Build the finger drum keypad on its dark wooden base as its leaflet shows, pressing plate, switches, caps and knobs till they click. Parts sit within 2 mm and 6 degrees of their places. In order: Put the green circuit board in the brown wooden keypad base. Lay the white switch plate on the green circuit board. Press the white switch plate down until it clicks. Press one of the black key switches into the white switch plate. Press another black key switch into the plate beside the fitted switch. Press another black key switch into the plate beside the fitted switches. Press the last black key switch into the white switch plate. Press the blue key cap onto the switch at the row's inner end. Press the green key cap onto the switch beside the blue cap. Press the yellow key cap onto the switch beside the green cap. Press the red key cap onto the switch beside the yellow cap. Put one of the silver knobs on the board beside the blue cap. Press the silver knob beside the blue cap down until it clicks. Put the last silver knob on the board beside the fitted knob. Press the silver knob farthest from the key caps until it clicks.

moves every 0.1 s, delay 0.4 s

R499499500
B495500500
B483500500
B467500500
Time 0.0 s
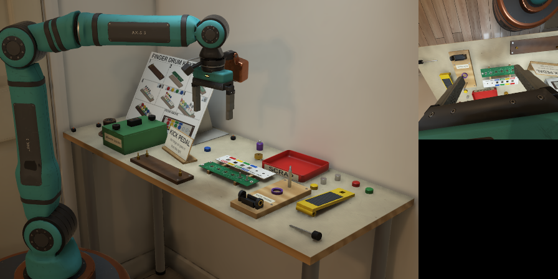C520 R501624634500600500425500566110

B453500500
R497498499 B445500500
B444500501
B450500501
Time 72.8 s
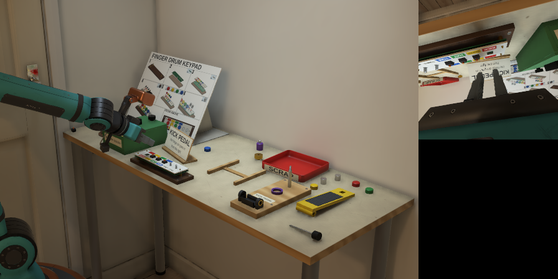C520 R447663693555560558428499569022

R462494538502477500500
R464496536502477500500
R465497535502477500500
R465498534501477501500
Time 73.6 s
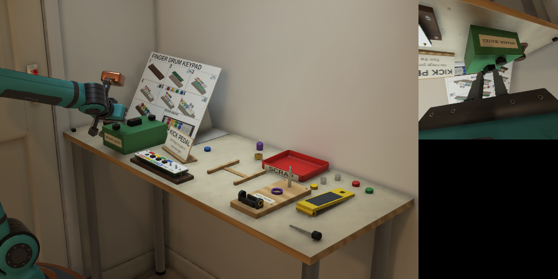C520 R420656721520558579403500524022

R465500534502477501500
R465500534501477501500
R464501535501477501500
R462501536501478501500
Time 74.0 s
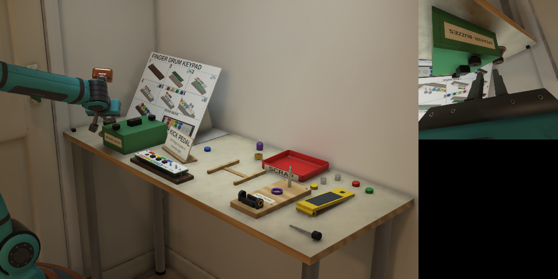C520 R409656731501558582400500501022

R460502538501478501500
R458502540502478501500
R457504542502478501500
R456506544502480501500
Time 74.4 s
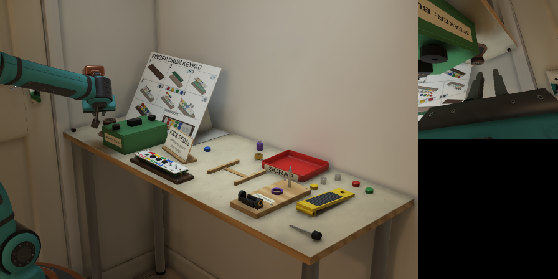C520 R397656743479557579403500474022

R457510542501484501500
R460512539501488501500
R468516530
R477517522
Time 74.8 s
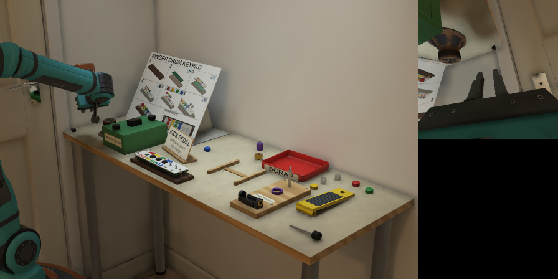C520 R381658760456556570415500447022

R487516512
R494511505
R499506501
hold
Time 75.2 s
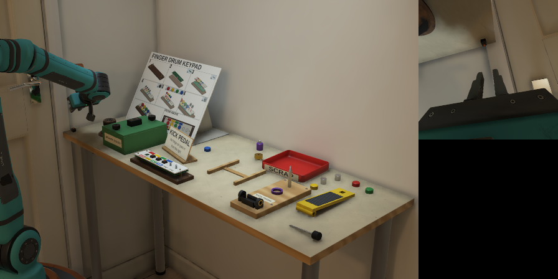C520 R368663773447556564423500436022

hold
hold
R500512499500499500506
R500525499
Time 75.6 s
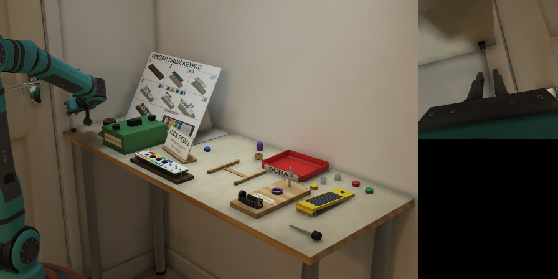C520 R366667775447555564423500436022

R500532499
R500529498
R500521498
R500515499
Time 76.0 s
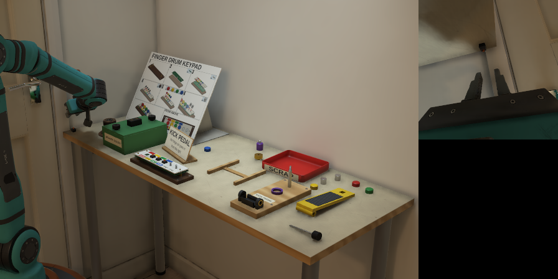C520 R366671775446555564424500435028

R500507499
hold
hold
hold
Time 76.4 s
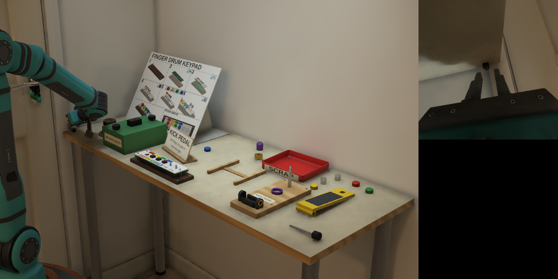C520 R366680775446555564424500435028

R500499499500500500472
hold
hold
hold
hold
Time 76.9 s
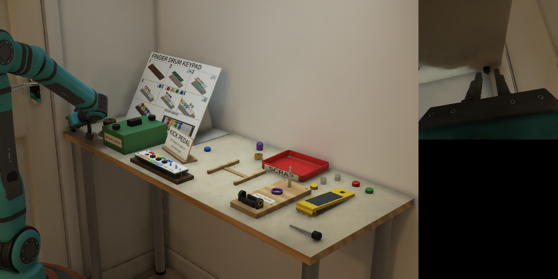C520 R366681775446555564424500435028

hold
R502494496
R506488492
R512479486500502500500
R518473480500506500500
R525467473500511500500
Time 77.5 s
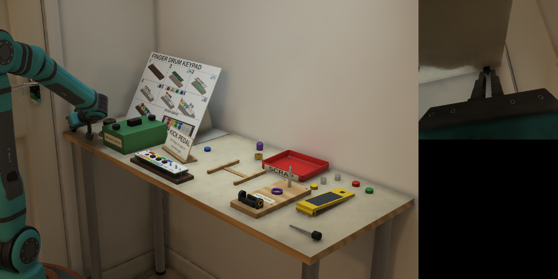C520 R366681775446555564424500435012

R531464467500516499500
R534466464500519499500
R535471464500521499500
R535476465500522500500
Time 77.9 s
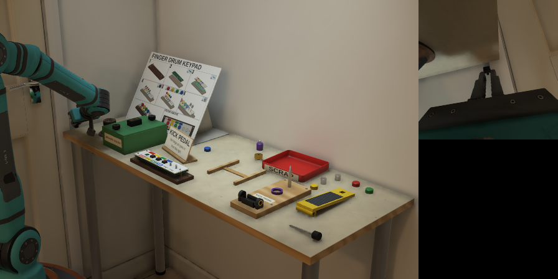C520 R372672769450555567420499440012

R535480467500523500500
R533483467500523499500
R532486468500522499500
R532488468500522499500
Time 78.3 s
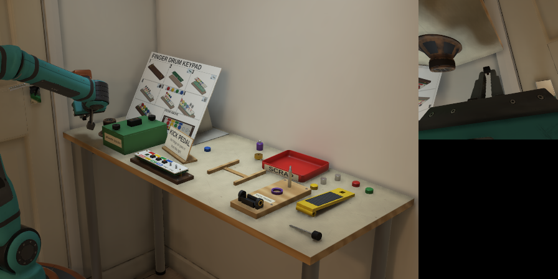C520 R384661756467555577408500461012

R532491468500522500500
R532493468500523500500
R532494468500522499500
R532495468500522499500
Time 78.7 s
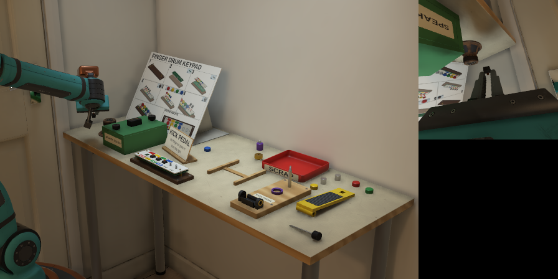C520 R394657746486555582401500484012

R532496468499522499500
R533498467499523499500
R533499467499523499500
R534500465500523499500
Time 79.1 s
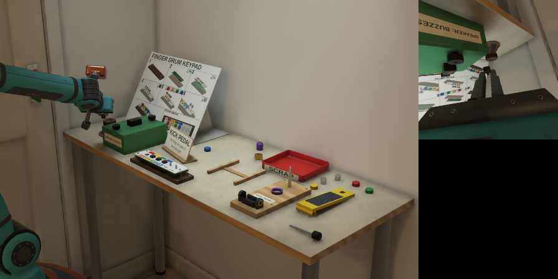C520 R407654733511555583401499514012

R535502464500522500500
R538504461500522500500
R540507460500522500500
R543511457499522499500
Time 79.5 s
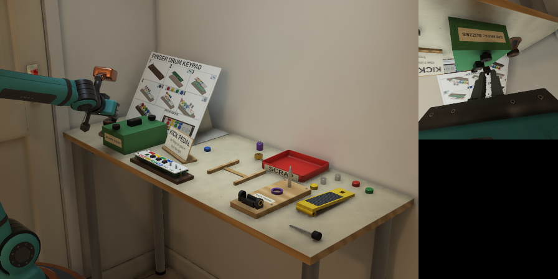C520 R419653722533555577408500540012

R544515456499521499500
R540518459499516499500
R534521465500510500500
R525521474499505500500
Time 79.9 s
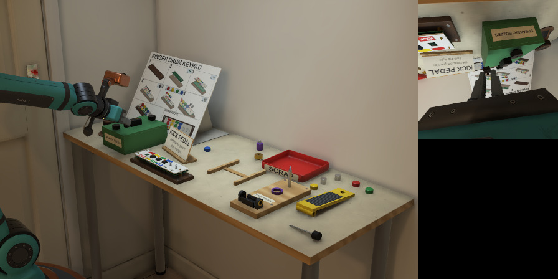C520 R432655708552555566422499562012

R518520482
R509516490
R504512495
R501506498
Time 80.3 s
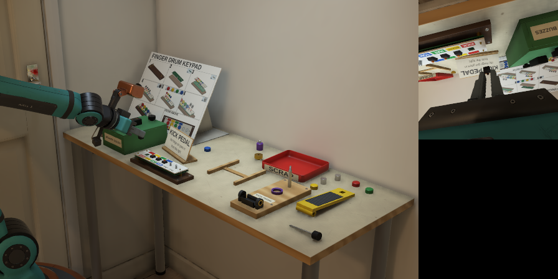C520 R445662695561555557432499573012

hold
hold
hold
R500505500501500499500
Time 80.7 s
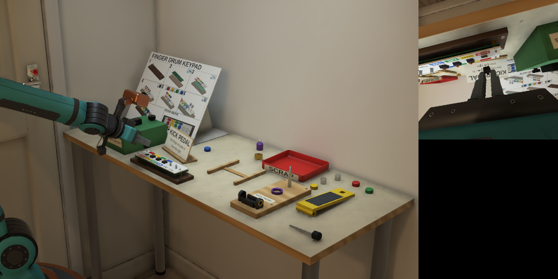C520 R447667692561555556432500574012

R500511499
R500513499
R499511499
R499507500
R500506500
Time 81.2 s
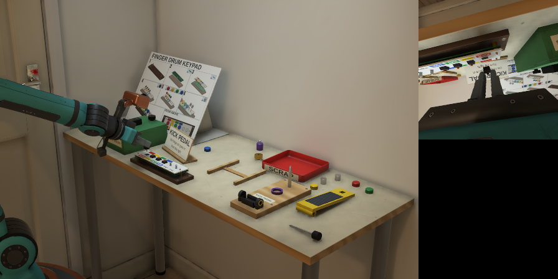C520 R447669692562555557432500574012

R500505499
R500505499
hold
R499503499
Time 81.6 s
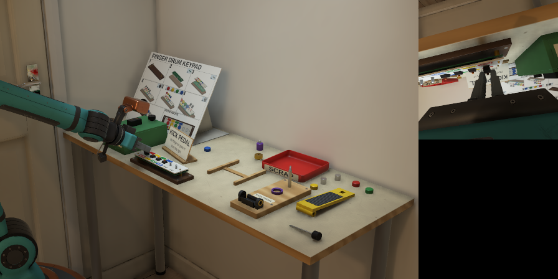C520 R447672692562554557432500574012

hold
hold
R499500499
hold
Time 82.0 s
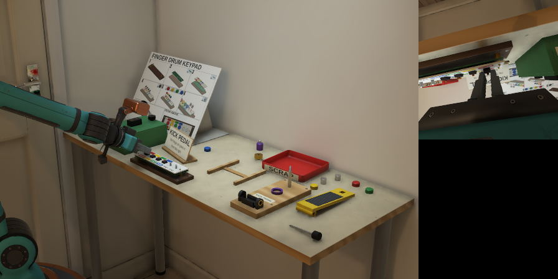C520 R447674692562554557432500574012

R500503499
R500505500
R501508500
R501510501
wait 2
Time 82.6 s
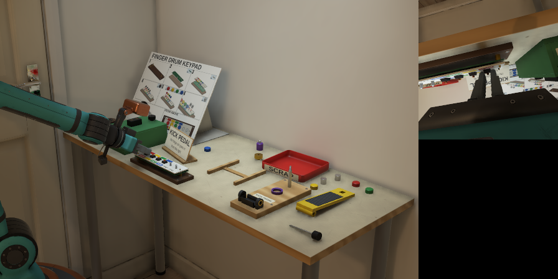C520 R447674692562554557432500574012

R501507500
R500504500
R500500499499500502500
R499498499
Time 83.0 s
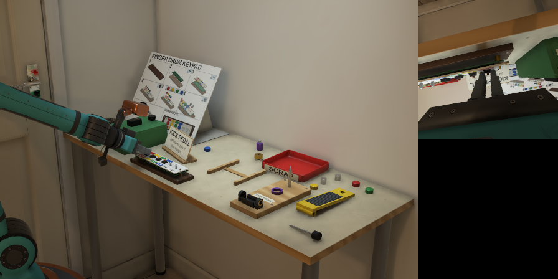C520 R447674692563553557432500574012

R499497499
hold
hold
hold
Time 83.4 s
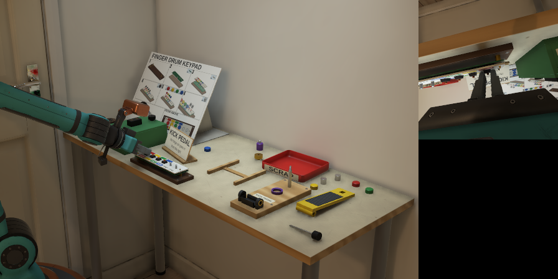C520 R447674692562554557432500574012

R499497499500500500510
R499497499500500500509
hold
hold
hold
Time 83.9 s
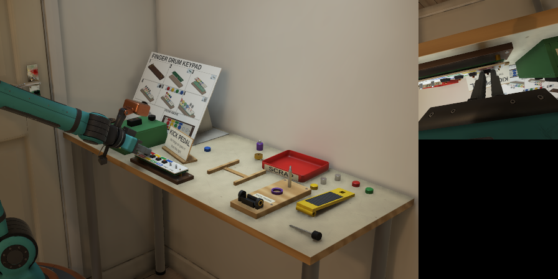C520 R447674692562555557432500574012

hold
R501493500
R503487501
R509478505500496500500
R515474509500491501500
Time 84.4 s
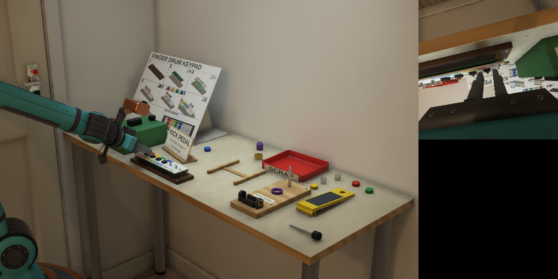C520 R447674692562555557432500574021

R523474514499485501500
R528477517498482501500
R530482519498479501500
R529486519499479501500
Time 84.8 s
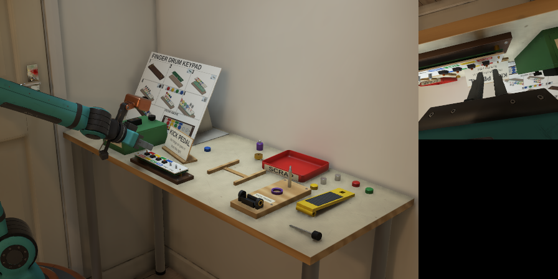C520 R449669694560555558431500572021

R528489517499479501500
R527490516498479501500
R526492516498478501500
R525494516498478501500
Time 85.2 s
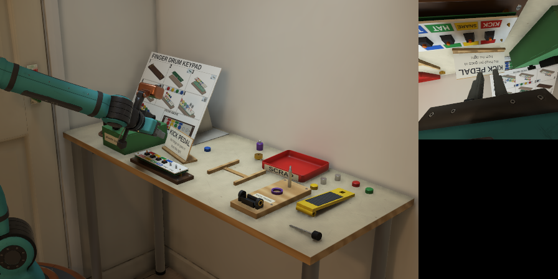C520 R460661701542557570414500552021

R525496516498479501500
R525496516498479501500
R526498516498479500500
R527500517498479500500
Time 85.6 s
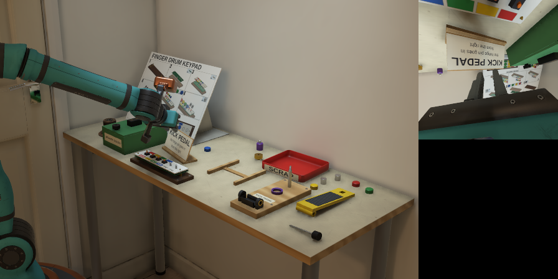C520 R470658706522560577404500527021

R528503518498479500500
R530505519498479500500
R531510519498480500500
R531514518498482500500
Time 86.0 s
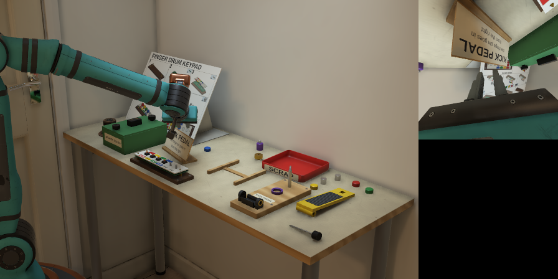C520 R479658712502562578400500502021

R527518516499487500500
R520520512
R511516507500497500500
R504511504
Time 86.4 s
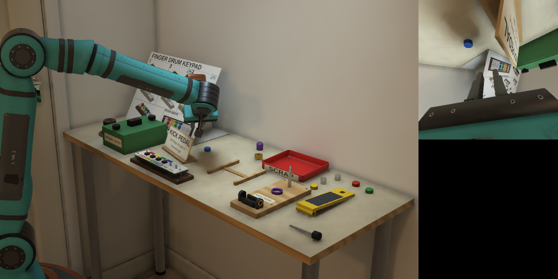C520 R491661719482565574403500477021

hold
hold
R499499500
hold
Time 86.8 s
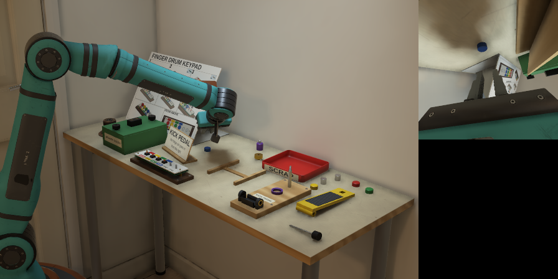C520 R497668722477565572404500470021

hold
R500512499500500499517
R500524498
R500532498
R499528499
R498521499
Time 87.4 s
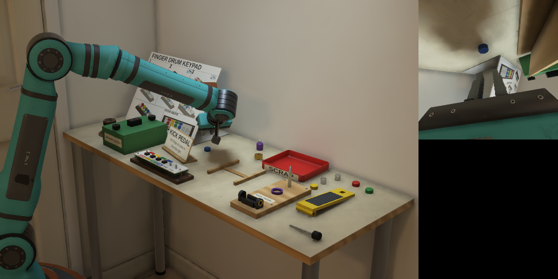C520 R497669722478565573404500471022

R498514500
R499508500
hold
hold
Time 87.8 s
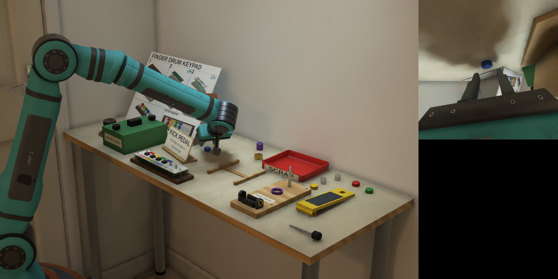C520 R497680722478565573404500470038

hold
hold
hold
R498498500
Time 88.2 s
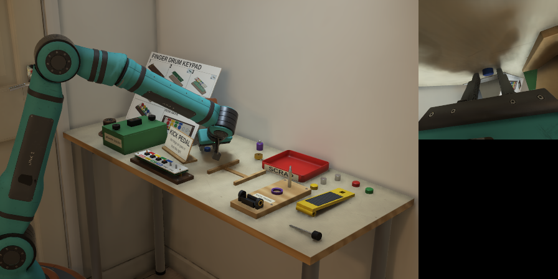C520 R497682722478565573404500471038

hold
hold
R499499500501500500462
R499499500
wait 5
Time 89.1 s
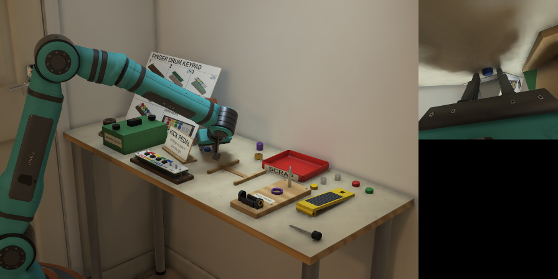C520 R497682722478565573404500471038

hold
hold
hold
R499491500
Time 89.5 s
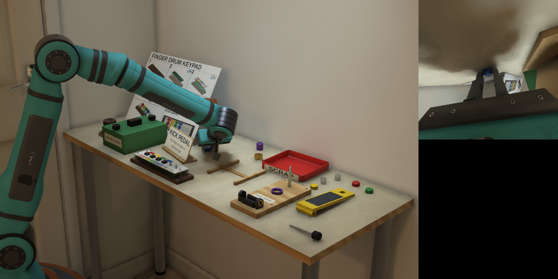C520 R497682722478565573404500471022

R498483499500501500500
R498471498500504500500
R498463496500509500500
R497457493500515500500
R495457489500520499500
R491461484500522499500
R488468479500523499500
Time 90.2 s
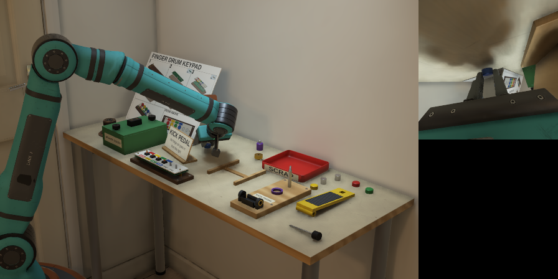C520 R497678722479565573404500472022

R486476476500523500500
R484483474500523500500
R482490474500523500500
R481494474500523499500
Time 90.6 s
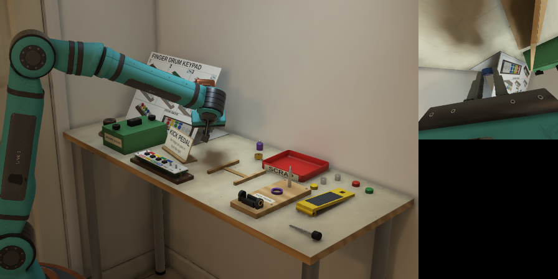C520 R495662717497565576400500496022

R480497474499523499500
R480499474499523500500
R479500474499523500500
R479501473500523500500
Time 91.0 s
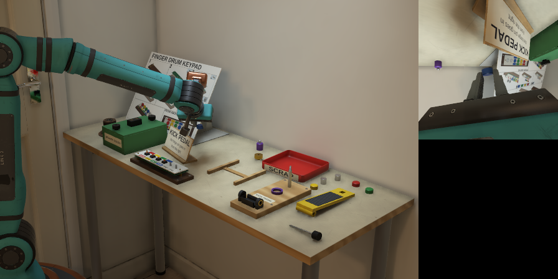C520 R489657708519564574403500525022

R478502473500523499500
R477504472500523499500
R476505470499523500500
R475506468499523500500
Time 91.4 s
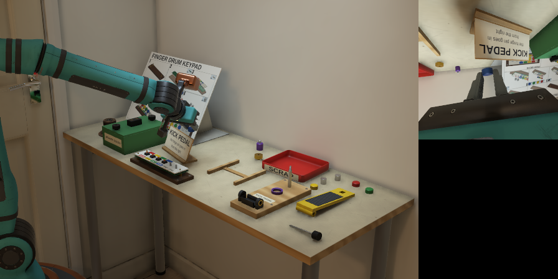C520 R483657699539565566414500551022

R473507466499522500500
R473510465500520499500
R476513468500514500500
R481516474500508500500
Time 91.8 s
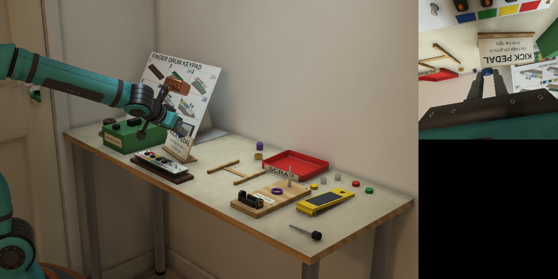C520 R475658689556565552432500573022

R488515484
R494512491
hold
hold
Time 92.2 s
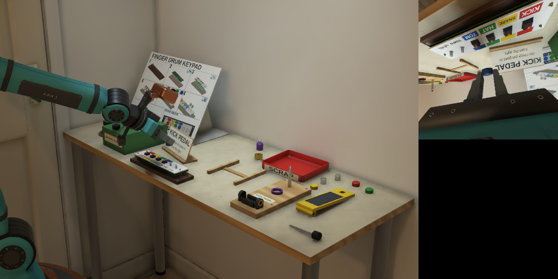C520 R466661679566564540448500586022

R499500499
hold
hold
R499504500499500501500
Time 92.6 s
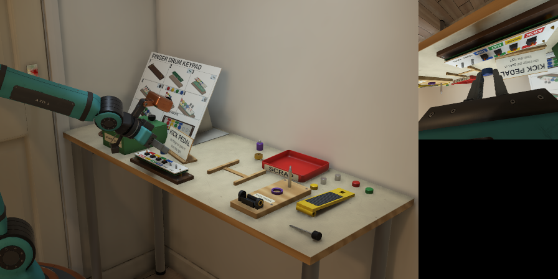C520 R464666674567564538451500587022

R499509500499500502500
R500512500
R500510499
R500507499
R499505499
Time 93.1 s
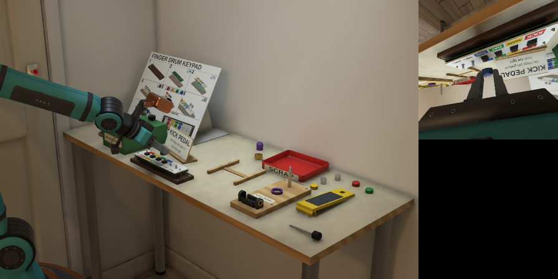C520 R463668674566565537451500587022

R499504500
R499504500
hold
R499501499
